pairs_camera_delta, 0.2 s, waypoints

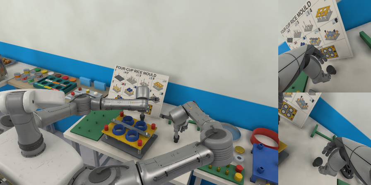R 227 235 1201, -3 85 52, 52 -43 74, 44, tips 14 21 134, 25 81 135, 7 81 135, -11 43 72. L 22 124 1360, -3 86 52, 6 52 -85, 44, tips 14 -21 134, 26 -81 135, 7 -81 135, -11 -44 71. Base. Camera 893, 3 -85 -52

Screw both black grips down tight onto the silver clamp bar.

R: position x=-1 y=-1 z=+0 thumb thumb_x=+0 thumb_y=+0 thumb_z=+0 index index_x=+0 index_y=+0 index_z=+0 middle middle_x=+0 middle_y=-1 middle_z=+0 ring ring_x=+0 ring_y=+0 ring_z=+0 | L: position x=+0 y=+5 z=+4 rotation rx=+0.0 ry=-0.4 rz=-0.7 grip=-1 thumb thumb_x=+0 thumb_y=+0 thumb_z=+0 index index_x=+0 index_y=+0 index_z=+0 middle middle_x=+0 middle_y=+0 middle_z=+0 ring ring_x=+0 ring_y=+0 ring_z=+0
